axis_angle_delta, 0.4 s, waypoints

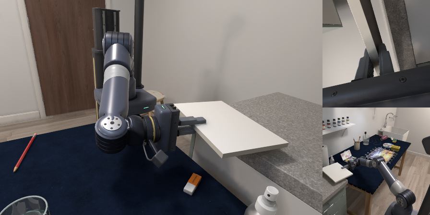R 700 -60 905, 25 97 0, 1 0 -100, 12. Camera 998 -402 1137, -74 54 -40, 56 83 8

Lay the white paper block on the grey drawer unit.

position: 1.4 3.9 -1.2; rotation: 0.08 -0.07 0.99 4.2; gripper: 0.0
